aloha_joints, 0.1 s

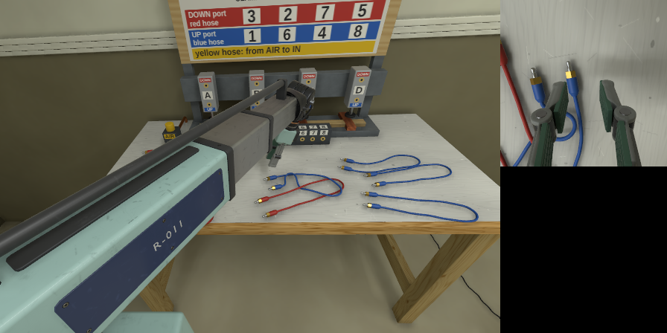R joints 29 85 132 132 16 -97 -127, 672 -275 79, -4 33 -94, 99 15 1, 32. Torso joints 715. Base. Camera 27 -236 563, 78 4 -62, 2 -100 -5
[0.506, 1.486, 0.132, 0.132, 0.274, -1.687, -2.220, 0.33, 0.715, 0.000, 0.000, 0.000]

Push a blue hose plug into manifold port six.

[0.526, 1.461, 0.136, 0.136, 0.237, -1.696, -2.349, 0.33, 0.715, 0.000, 0.000, 0.000]
